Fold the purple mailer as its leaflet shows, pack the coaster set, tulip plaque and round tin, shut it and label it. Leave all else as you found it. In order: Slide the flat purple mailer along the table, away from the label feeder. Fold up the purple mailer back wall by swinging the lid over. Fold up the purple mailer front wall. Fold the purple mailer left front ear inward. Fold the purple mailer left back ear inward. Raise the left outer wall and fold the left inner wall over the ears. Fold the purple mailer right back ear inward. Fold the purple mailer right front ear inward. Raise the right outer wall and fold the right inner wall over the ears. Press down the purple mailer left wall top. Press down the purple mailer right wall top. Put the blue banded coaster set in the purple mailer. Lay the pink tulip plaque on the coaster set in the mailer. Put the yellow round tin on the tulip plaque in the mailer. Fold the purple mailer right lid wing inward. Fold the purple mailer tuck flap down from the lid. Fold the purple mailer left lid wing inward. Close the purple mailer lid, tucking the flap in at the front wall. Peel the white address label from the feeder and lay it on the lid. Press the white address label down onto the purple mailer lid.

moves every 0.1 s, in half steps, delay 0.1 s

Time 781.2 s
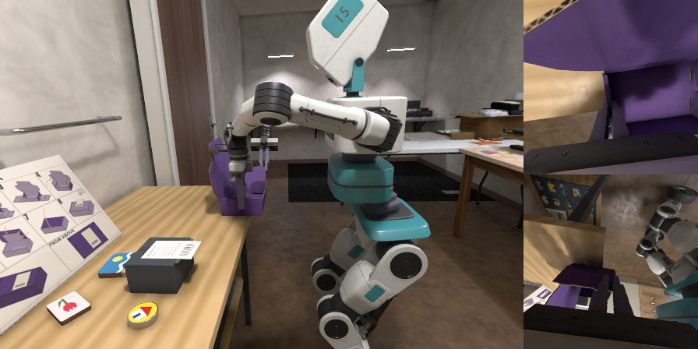C516 R499581550494572431600503494021e570533631 L479595480500600500509500600008e506505414

R483482452539448533500e403494461
R477492458537434536500e404490455
R474500468534426534500
R473506474529420534500
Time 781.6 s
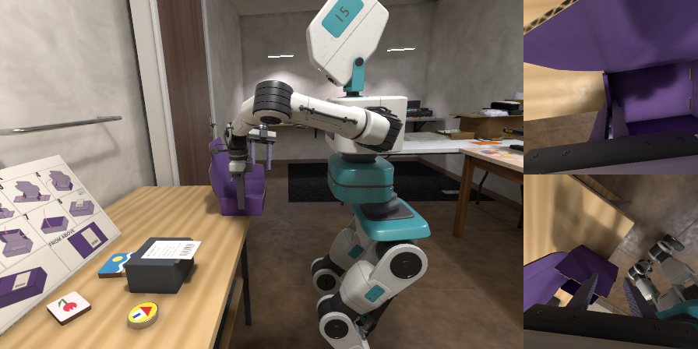C516 R496577540496589454591522536060e549532623 L479595480500600500508500600008e506504414

R470518475527416530500
R467526473524416527500
R466532475521418520500
R468536480519426515500e457500454
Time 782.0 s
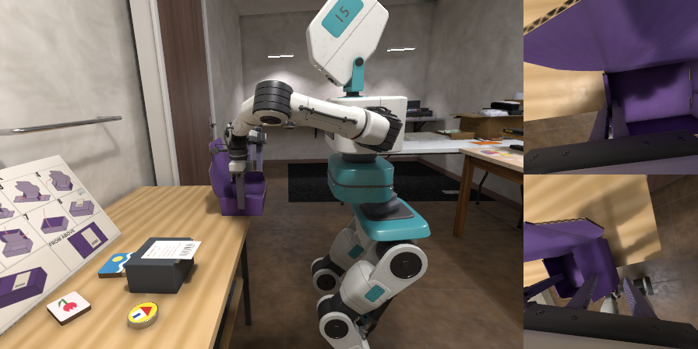C516 R489580534498596473544525586060e534531612 L479595480500600500509500600008e506504414

R479540489516454509500e471500466
R488538496514484503500
R495536502516500500500
R496534507519502499495
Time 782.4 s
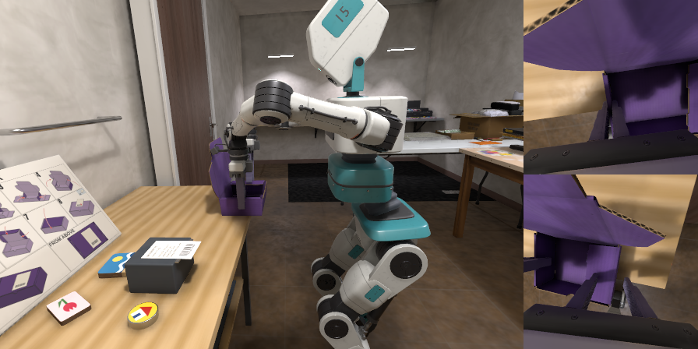C516 R484587531499599485508515599060e526531603 L479595480500600500509500600008e506504414

R496534512519502499500
R496530512517502498480
R499526506510502499500
R500520500503502499460
